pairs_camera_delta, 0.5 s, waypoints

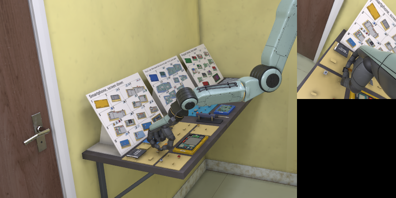R 54 211 1443, 9 95 29, -81 -10 57, 4, tips 22 39 128, 24 71 130, 8 53 77, -13 50 69. Base. Camera 649, -9 -95 -29

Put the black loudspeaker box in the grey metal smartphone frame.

position x=+133 y=-40 z=+87 rotation rx=-0.2 ry=-0.7 rz=+0.1 grip=-4 thumb thumb_x=+0 thumb_y=+4 thumb_z=-2 index index_x=+1 index_y=-4 index_z=-2 middle middle_x=+0 middle_y=+0 middle_z=+0 ring ring_x=+0 ring_y=-1 ring_z=+0 | base forward=+0 left=+0 turn_left=+0.0
